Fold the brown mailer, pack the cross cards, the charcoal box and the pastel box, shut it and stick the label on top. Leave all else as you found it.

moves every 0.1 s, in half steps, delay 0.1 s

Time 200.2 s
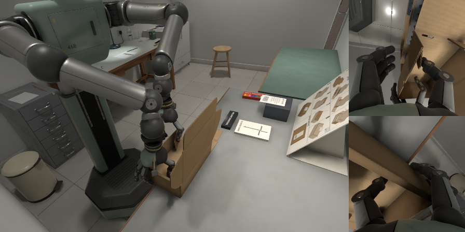C535 R469646363489599498402489481103t500449641i523516646m500570647r477548647e413536374 L482638405504598481592489461054t500538645i523466647m500466647r477465647e499528481

L482500502t500499501
Rt500504505i500505500 L502476500
Rt500507506i500508500 L516444500t500496500
Rt500507505i500509500 L527428507500504498500t500496500
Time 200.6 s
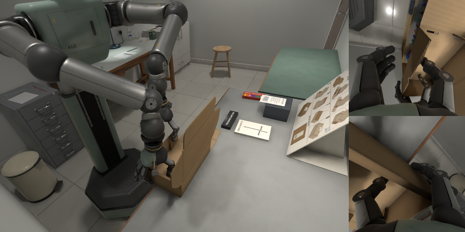C535 R469646363489599498402489481101t500451643i523519647m500570647r477548647e413536374 L479634405504598481591489461055t500538646i523466647m500466647r477465647e498528480

Rt500508505i500507500 L534432518498508496500
Rt500506504i500499500 L528454517t500499500
Rt500504502i500496500 L513480508
Rt500501500i500495500 L502498500
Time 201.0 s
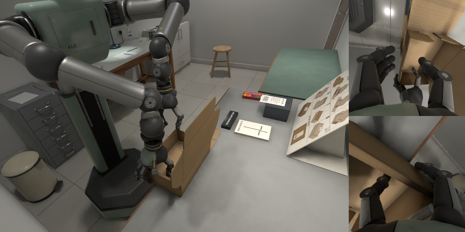C535 R469645363491600498402491481098t500454648i523524647m500570647r477548647e412536373 L485622408505598480590487458052t500536645i523466647m500466647r477465647e501520486

Rt500498496i500496500
Rt500496494i500496500
Rt500497493i500495500
Rt500495494i500495500
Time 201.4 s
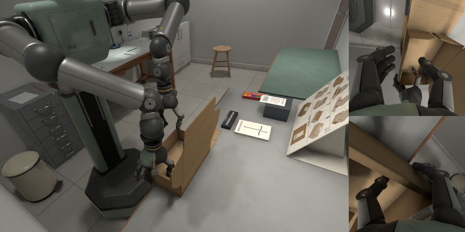C535 R469646363490599498402490481101t500450642i523519647m500570647r477548647e412536373 L485623408505598480590487458052t500536645i523466647m500466647r477465647e501519486

Rt500496498 L507498511500504498500
Rt500498503 L530496540499514492500e514484538
Rt500508506i500500499 L551496568498524486500e523480567
Ri500503499 L557500581496528483500e523486579
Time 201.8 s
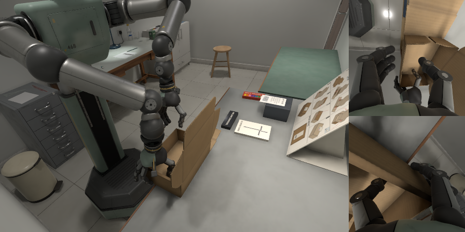C535 R468646363489599498402489481103t500448641i523517647m500570647r477548647e413536374 L490622413508598479586483452052t500536645i523466647m500466647r477465647e502518490

Rt500509505i500505498 L551510580494528483500e521494585
Rt500509505i500505499 L532526572490520481500
L511542562484512478500
Rt500497499i500497501 L492558555479508475500e513566580
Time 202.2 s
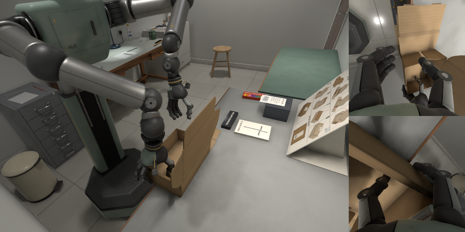C535 R469645363490600498402490481098t500454646i523523646m500570647r477548647e412536373 L499626430517594471573469440052t500536645i523466647m500466647r477465647e507517508

Rt500494497i500495501 L482566552477506475500e502592589
Rt500492495i500496501 L480566548476506477500e491600596
Rt500493495 L481564546476504477500e483598601
Rt500494497 L483556542480504478500e473590592
